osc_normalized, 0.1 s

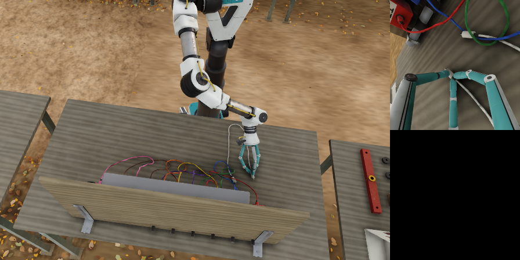R 640 24 12, 71 -5 -71, -70 5 -71, 11, tips 0 -21 200, 7 -1 197, -8 0 197. Base. Camera 1186 -473 1426, -50 16 -85, 23 97 5

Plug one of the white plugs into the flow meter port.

[-0.001, -0.001, 0.097, 0.000, 0.000, 0.000, 0.81, 0.000, 0.000, 0.000, 0.000, 0.000, 0.000, 0.000, 0.000, 0.000, 0.000, 0.000, 0.000]
